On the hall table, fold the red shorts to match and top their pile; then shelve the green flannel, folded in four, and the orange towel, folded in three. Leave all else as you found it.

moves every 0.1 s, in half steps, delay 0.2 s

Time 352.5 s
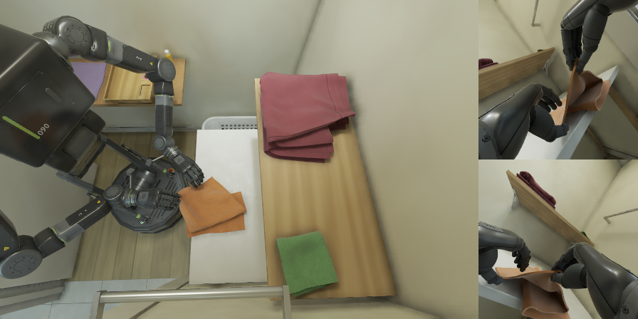C567 R445720302580560497560420494000t516539626i521555626m504549626r488548622l472549609e340688249 L459736321550569448452572550038t515479624i521427625m504427625r488426622l473424609e424682428

L505504497
hold
L502498499
hold
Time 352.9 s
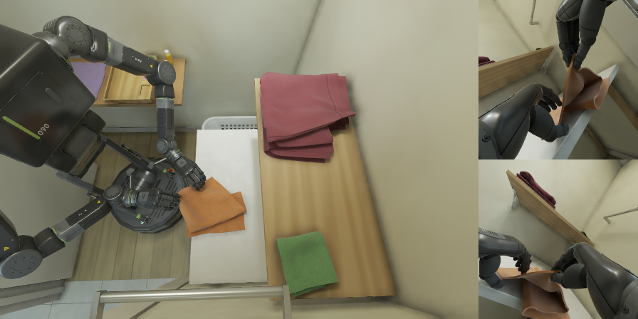C567 R445720302580560497560420494000t516539626i521555626m504549626r488548622l472549609e340688249 L461738320550569448452572550038t515479624i521427625m504427625r488426622l473424609e424683425

hold
hold
hold
R501500502 L499500502
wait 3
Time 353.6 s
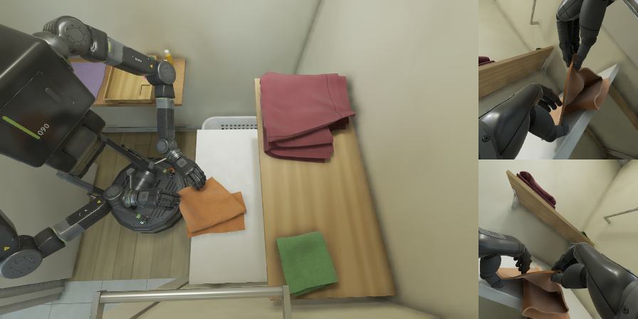C567 R445720302580560497560420494000t516539626i521555626m504549626r488548622l472549609e340688249 L461738320550569448452572550038t515479624i521427625m504427625r488426622l473424609e424683425

L503498495
L506498490
L510498483
L513500480
L518500481
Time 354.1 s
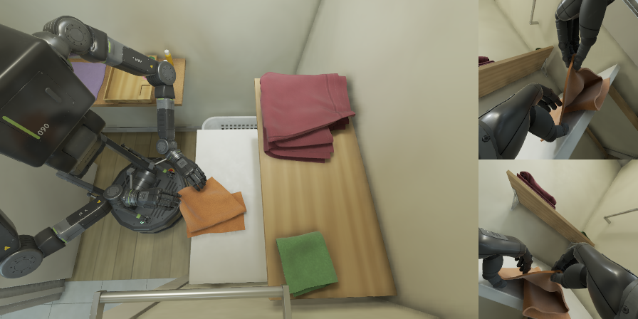C567 R445720302580560497560420494000t516539626i521555626m504549626r488548622l472549609e340688249 L462738318550569448452572550038t515479624i521427625m504427625r488426622l473424609e425683424

L518498483502500501500
L522498490
L522498496
L522498505
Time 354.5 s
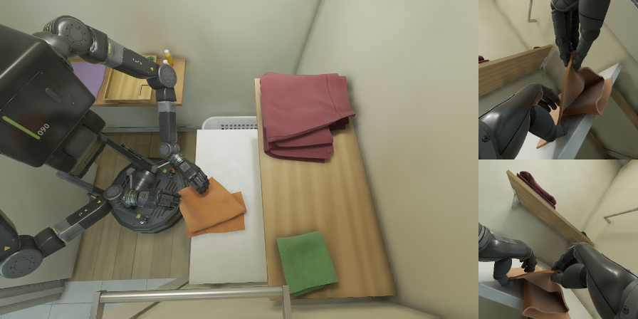C567 R445720302580560497560420494000t516539626i521555626m504549626r488548622l472549609e340688249 L465738315549570448452571551038t515479624i521427625m504427625r488426622l473424609e426684421

L523498510
L525498516e514488507
L524500521
L524500521
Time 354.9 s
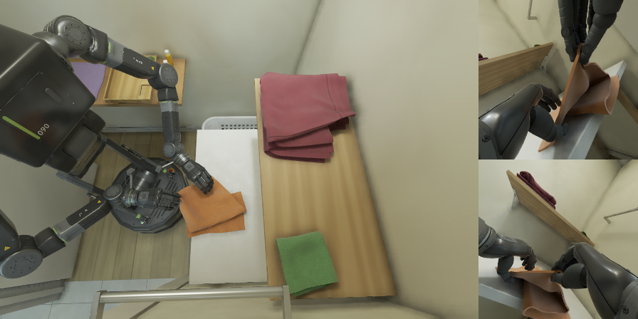C567 R445720302580560497560420494000t516539626i521555626m504549626r488548622l472549609e340688249 L471738316549570448452571551038t515479624i521427625m504427625r488426622l473424609e428682421

L521500517
L520498515
L516498514
L511498512
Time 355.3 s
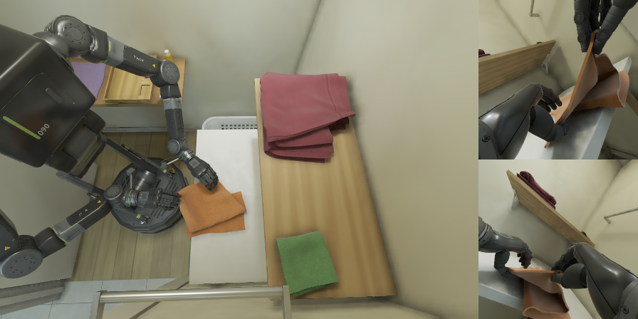C567 R445720302580560497560420494000t516539626i521555626m504549626r488548622l472549609e340688249 L475739320549570448452571551038t515479624i521427625m504427625r488426622l473424609e429681422

L508498506
hold
hold
hold
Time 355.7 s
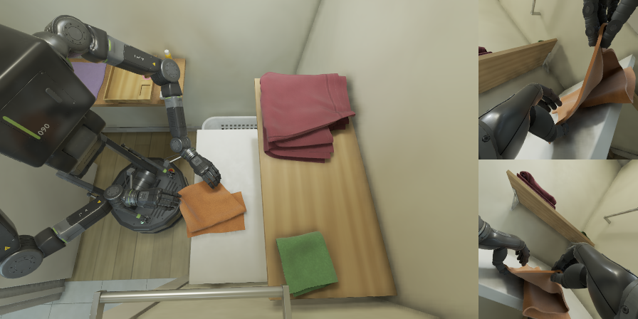C567 R445720302580560497560420494000t516539626i521555626m504549626r488548622l472549609e340688249 L477738322549570448452571551038t515479624i521427625m504427625r488426622l473424609e430680423

L503498505
L508498508t500497500i500502500m500503500r500503500l500502500
L511498512i500501500m500501500r500506500l500506500
L509500510t501492499i500504500m500502500l500506500
L506500509t500499500i500499500m499500500r500502500l500503500
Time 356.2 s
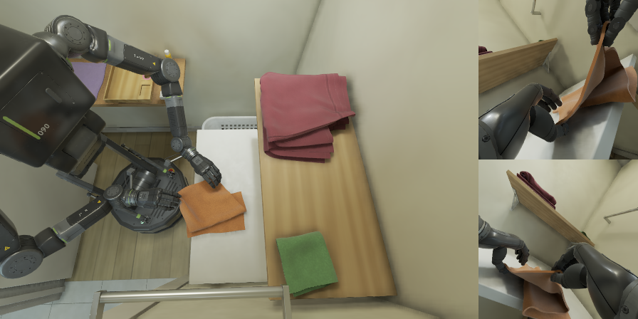C567 R445720302580560497560420494000t516539626i521555626m504549626r488548622l472549609e340688249 L478738323549570448452571551035t515478624i521428625m504428625r488428622l473425609e430679424

Lt500495499i500503500m500502500r500503500l500503500
L500498500t499502500i500501500r500498500l500499500
Lt500498500i500502500m500501500r500502500l500503500
Lt500500501i500502500m500502500l500502500
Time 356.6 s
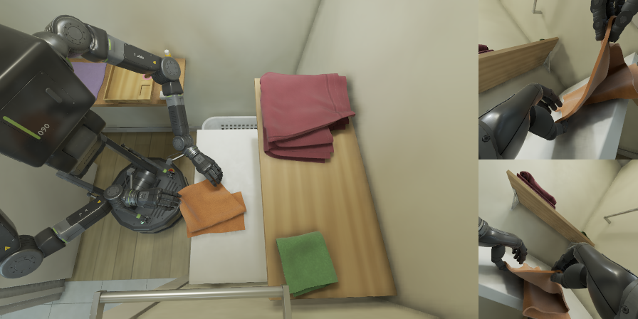C567 R445720302580560497560420494000t516539626i521555626m504549626r488548622l472549609e340688249 L479738324549570448452571551029t515474624i521430625m504429625r488433622l473430609e430679425

Li500501500m500501500r500504500l500503500
L498500501t500494499i500504500m500503500r500503500l500503500
Lt500498500i500503500m500503500r499500500l500499500
L500500500t500495499m500501500r500502500l500502500
Lt500500501i500502500m500502500r500502500l500503500
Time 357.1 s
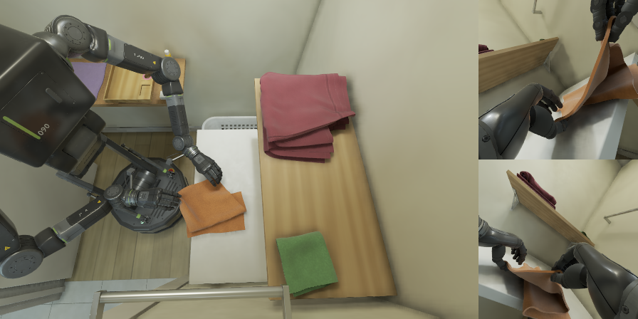C567 R445720302580560497560420494000t516539626i521555626m504549626r488548622l472549609e340688249 L479739324549570448452571551022t515470624i521434625m504433625r487436622l472434609e430679425

Lt500498500i500504500m500505500l500503500
L500500500r500502500
Lt500497500i500501500m500501500r500503500l500503500
Lt500492498i500503499m500500499r500504500l500504500
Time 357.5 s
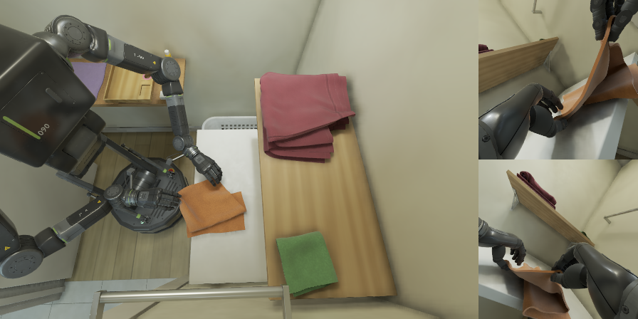C567 R445720302580560497560420494000t516539626i521555626m504549626r488548622l472549609e340688249 L479739324549570448452571551016t515469624i521438625m504437625r487438622l472436609e430679424

Lt500499500i500501500m500501500r500502500l500502500
Lt500496499i500503500m500503500r500504500l500503500
Lt500499501i500503501m500504501r500505500l500505500
Li500504500m500505500r500505500l500505500
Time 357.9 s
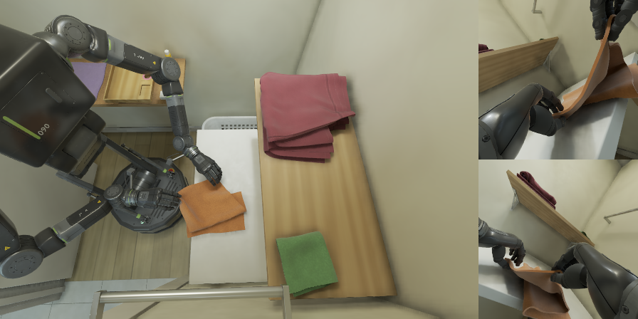C567 R445720302580560497560420494000t516539626i521555626m504549626r488548622l472549609e340688249 L479739324549570448452571551011t515465624i521439625m504438625r487441622l472439609e430679424

Lt500498501i500505500m500505500r500505500l500506500
Lt500496500i500506500m500505500r500505500l500506500
Lt500495500i500505500m500505500r500505500l500506500
Lt499495500i500506500m500505500r500505500
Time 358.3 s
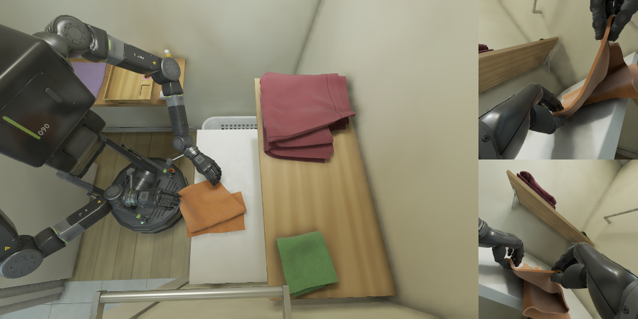C567 R445720302580560497560420494000t516539626i521555626m504549626r488548622l472549609e340688249 L479739324549570448452571551004t516463625i521444626m504444625r487447622l472446609e430679424

Lt499494500i500507499m500506500
Lt500492499i500508498m500506500l501501500
Lt500494498i499505498m500502499
Lt501486496i499508498m501504498
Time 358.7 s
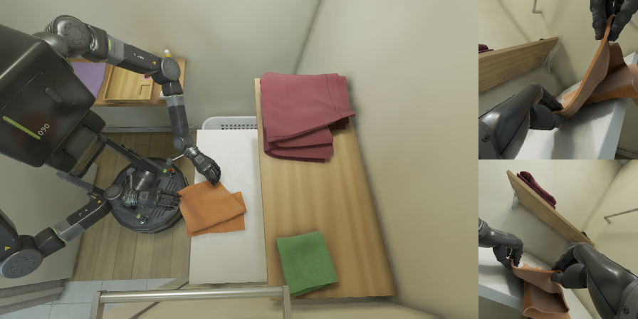C567 R445720302580560497560420494000t516539626i521555626m504549626r488548622l472549609e340688249 L479739324549570448452571551000t515462626i522447626m504448626r487452622l472450609e430679424

Lt501480493i499510496m501505497
Lt502478493i499511496
Lm500506497
hold
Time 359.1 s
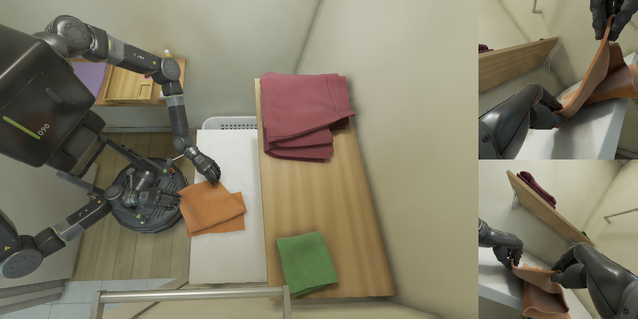C567 R445720302580560497560420494000t516539626i521555626m504549626r488548622l472549609e340688249 L479739324549570448452571551000t515461626i522448626m504449626r487453622l473451609e430679424

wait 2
R501496498500502500500 L503494497500502500500
R503494495500504500500 L506486492
R504492493502506501500 L512478489499504498500
R508490490502508501500 L515472486
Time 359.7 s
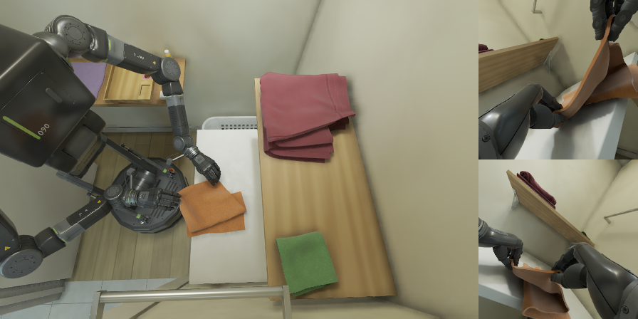C567 R446720301580560497560420494000t516539626i521555626m504550626r488548622l472549609e340688249 L480738324549570448452571551000t515461626i522448626m503449626r487453622l473451609e431678424

R509484485501512502500 L521466484500504500500
R511480485501514502500 L524460479500506500500e524480496
R511480485501514504500 L523458477500508500500e525478493
R512480484501514504500 L523458477498506501500e521480494
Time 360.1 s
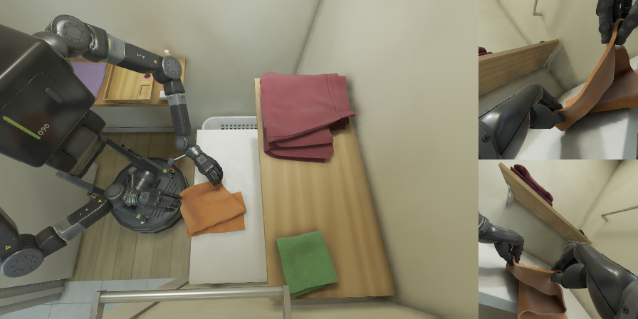C567 R447718299579561493560421490000t516539626i521555626m504550626r488548622l472549609e341688250 L482734321548570447453572552000t515461626i522448626m503449626r487453622l473451609e433677424

R511478485501514504500 L524458479498506501500
R511476485503514503500 L523456477500506500500
R511476487502514501500 L523454477500506500500
R511474487501514502500 L521456478500506500500
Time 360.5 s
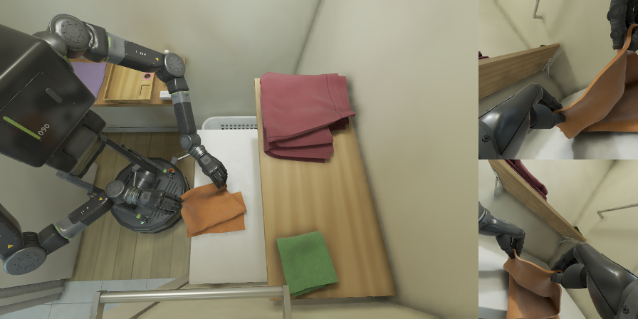C567 R449714296576563485561423483000t516539626i521555626m504550626r488548622l472549609e342690252 L488725316545569444456572554000t515461626i522448626m503449626r487453622l473451609e438672423

R509474487501514502500e516502506 L519458478500506500500
R510472489501514504500 L521454478500506500500
R510470491501512504500 L519452477500506500500
R510466491503512503500 L521450478
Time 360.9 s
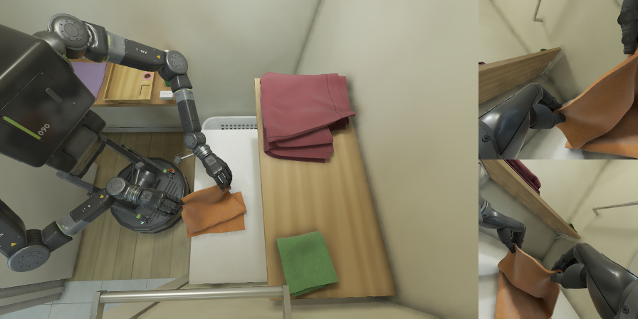C567 R451710293574564479560424477000t515539626i521554626m504550626r488548622l472549609e344690254 L492717312543570443458572555000t515461626i522448626m503449626r487453622l473451609e441669421

R510462491503512503500 L519446478502504499500
R511458493503510503500 L519444478502504499500
R509456494502510501500 L519442478
R509454494502512501500 L517442479501504502500
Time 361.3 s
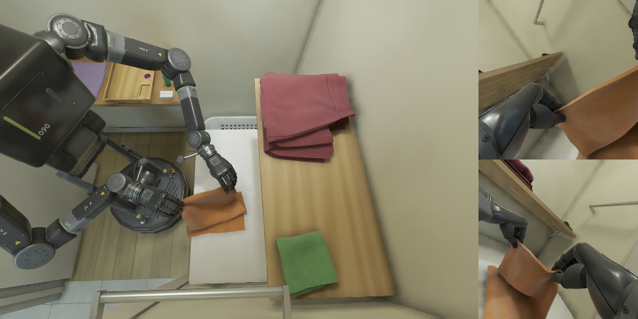C567 R454703291570567474560426470000t515539626i521554626m504550626r488548622l472549609e347691256 L496707307541570441460572557000t515461626i522448626m503449626r487453622l473451609e445664419

R509454496501512504500e530498511 L517442477
R509456494501510504500 L517446479502504501500
R509460494503510503500 L517452477502504499500
R508466492503512503500 L516458475502504499500
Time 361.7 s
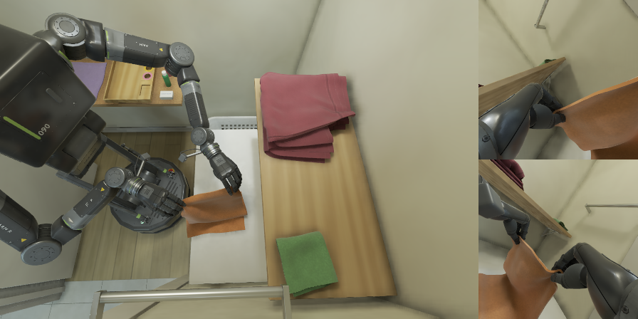C567 R456695290566569470559428464000t515539626i521554626m504550626r488548622l472549609e352691258 L500696303539571441461571559000t515461626i522448626m503449626r487453622l473451609e450656417

R508470490502512501500 L512468474501504502500
R507478488502510501500 L514474474502504501500
R506492484503510503500 L511490472504502501500
R507504478503510505500 L510502466505500503500
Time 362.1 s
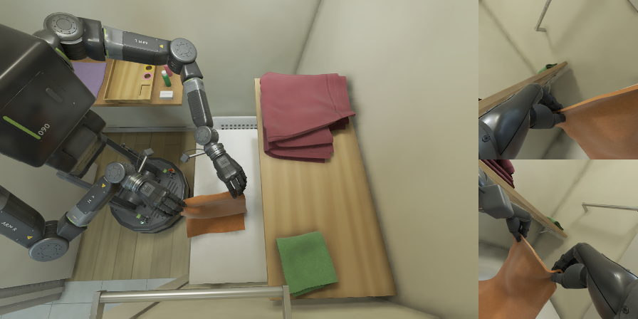C567 R458688288562571467558430459000t515539626i521554626m504550626r488548622l472549609e357691261 L504688298537571440462570560000t515461626i522448626m503449626r487453622l473451609e454649413

R508520467504508507500 L507520463505498505500
R508532461506508507500 L506530461507498504500
R505540457506508507500 L506538461509498504500
R506542459506508509500e495496487 L506538461509498504500
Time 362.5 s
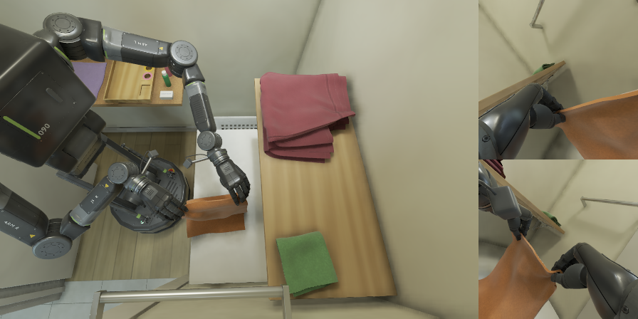C567 R460689283558574465557433453000t515539626i521554626m504550626r488548622l472549609e359691262 L506689292535574442461567563000t515461626i522448626m503449626r487453622l473451609e456647405

R505538464506506509500 L505538464509498504500
R506536466508506508500 L506536466509500504500
R506536467508504506500 L506534467508500506500
R506538467508504506500 L507536469508500506500
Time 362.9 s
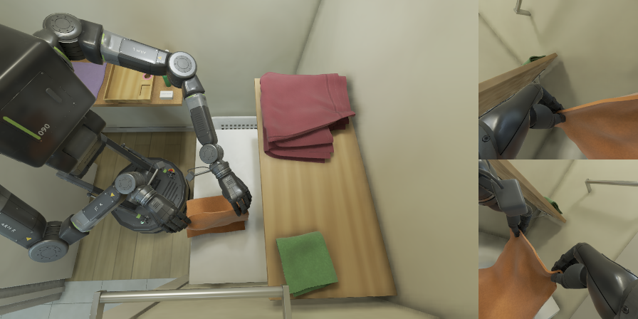C567 R462698275552578465558438447000t515539626i521554626m504550626r488548622l472549609e358690260 L507697284533579448458562566000t515461626i522448626m503449626r487453622l473451609e456648394

R505538470506504509500 L507538469510500506500
R505538470506506509500 L505538470510500506500
R504536474506504507500 L506534474507500504500
R503530481505504505500 L505530480507498502500
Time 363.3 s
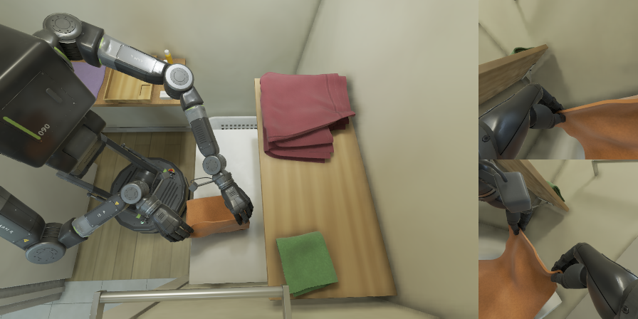C567 R463706269547583468560444442000t515539626i521554626m504550626r488548622l472549609e357690259 L509706277529583452456556570000t515461626i522448626m503449626r487453622l473451609e454649383

R502522485505502505500e504496493 L503522487507498502500
R502514491503502503500 L501512489
R499508496 L501506496
R499502502 L500502500500500500500
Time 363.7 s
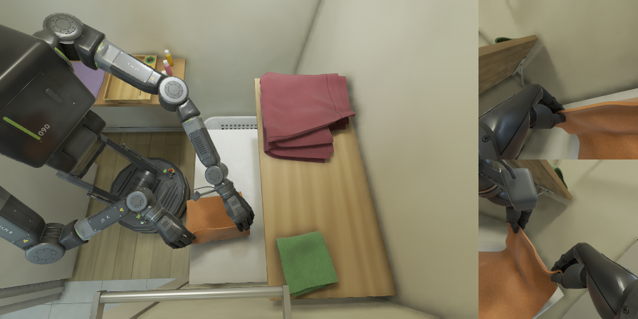C567 R464713264542586470560449438000t515539626i521554626m504550626r488548622l472549609e357690258 L510713272527586457454551573000t515461626i522448626m503449626r487453622l473451609e450652372

hold
hold
hold
hold
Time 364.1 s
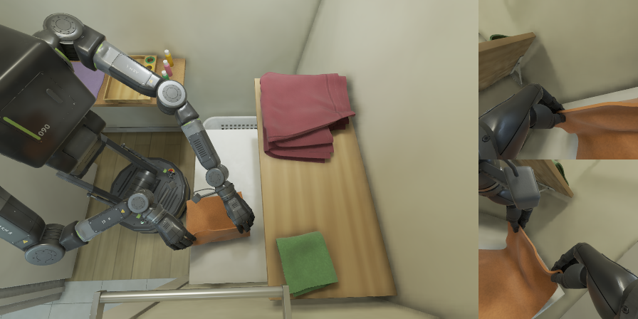C567 R464714263541586470560450438000t515539626i521554626m504550626r488548622l472549609e357690258 L510714272527586457454550573000t515461626i522448626m503449626r487453622l473451609e449653371

hold
R497502505 L497502505
R496506509498500499500 L494506508498502499500
R493512514495500497500 L491512513495502497500
R492516518495500495500 L490516517493500496500
R492522525494500493500 L487520522490500494500
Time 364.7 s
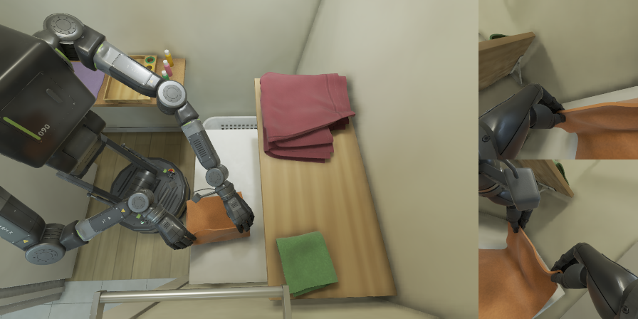C567 R464715264542586470560449438000t515539626i521554626m504550626r488548622l472549609e357691259 L509715272527586456455551573000t515461626i522448626m503449626r487453622l473451609e448657373

R492524527492500492500 L488524524490502494500
R491526529492498492500 L489526530490502494500
R492524531492498492500 L489524528490502494500
R490524532492498492500 L489522530490502494500
